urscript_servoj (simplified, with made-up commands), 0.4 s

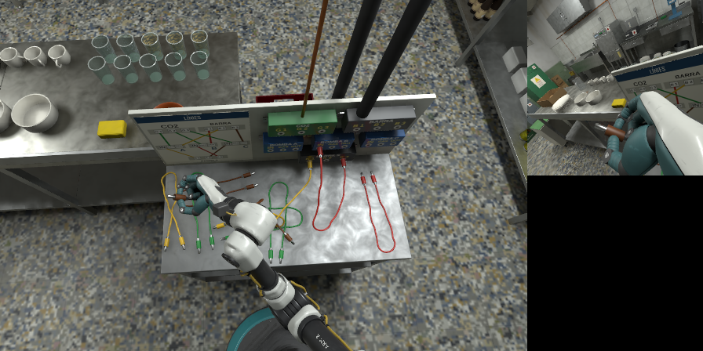R joints 32 2 119 16 -81 68, 592 -163 1246, 52 74 -41, 82 -58 -1, 2, tips 19 34 106, 18 58 108, 6 45 63, -10 43 56, -22 42 51. Torso joints 444. Base. Camera 276 -160 2003, 26 -24 -93, -69 -72 -1
servoj([0.5612, 0.0380, 2.0712, 0.2813, -1.4128, 1.1953])
rq_move(249)
set_thumb([0.019, 0.034, 0.106])
set_index([0.018, 0.058, 0.108])
set_middle([0.006, 0.045, 0.063])
set_ring([-0.010, 0.043, 0.056])
set_little([-0.022, 0.042, 0.051])
set_torso([0.444])
set_base([0.000, 0.000, 0.0000])

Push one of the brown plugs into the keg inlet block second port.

servoj([0.5592, 0.0330, 2.0754, 0.2766, -1.4159, 1.1937])
rq_move(255)
set_thumb([0.021, 0.056, 0.092])
set_index([0.024, 0.036, 0.093])
set_ring([-0.010, 0.043, 0.055])
set_little([-0.022, 0.041, 0.052])
set_base([0.000, 0.000, -0.0002])
